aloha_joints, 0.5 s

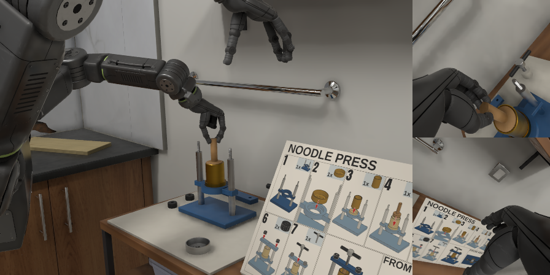R joints 157 29 -129 86 119 -71 42, 523 -158 461, 0 0 -100, 100 0 0, 81, tips 13 -10 103, 18 89 104, 3 90 105, -11 90 102, -24 88 86. L joints 126 54 -123 103 76 -61 63, 582 276 223, 3 -1 -100, -98 -17 -3, 10, tips 12 -26 104, 20 -48 105, 5 -49 105, -9 -36 47, -18 -35 43. Torso joints 639. Base. Camera 191 -936 515, 28 93 -22, 95 -30 -4
[2.198, 0.942, -2.147, 1.794, 1.318, -1.065, 1.095, 0.13, 0.012, -0.026, 0.104, 0.020, -0.048, 0.105, 0.005, -0.049, 0.105, -0.009, -0.036, 0.047, -0.018, -0.035, 0.043, 2.744, 0.512, -2.256, 1.498, 2.082, -1.242, 0.740, 1.00, 0.013, -0.010, 0.103, 0.018, 0.089, 0.104, 0.003, 0.090, 0.105, -0.011, 0.090, 0.102, -0.024, 0.088, 0.086, 0.639, 0.000, 0.000, 0.000]

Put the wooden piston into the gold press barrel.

[2.134, 0.950, -2.163, 1.816, 1.238, -1.020, 1.154, 0.00, 0.014, -0.038, 0.100, 0.019, -0.041, 0.102, 0.004, -0.042, 0.101, -0.009, -0.036, 0.047, -0.018, -0.035, 0.043, 2.744, 0.512, -2.256, 1.498, 2.082, -1.242, 0.740, 1.00, 0.013, -0.010, 0.103, 0.018, 0.089, 0.104, 0.003, 0.090, 0.105, -0.011, 0.090, 0.102, -0.024, 0.088, 0.086, 0.639, 0.000, 0.000, 0.000]
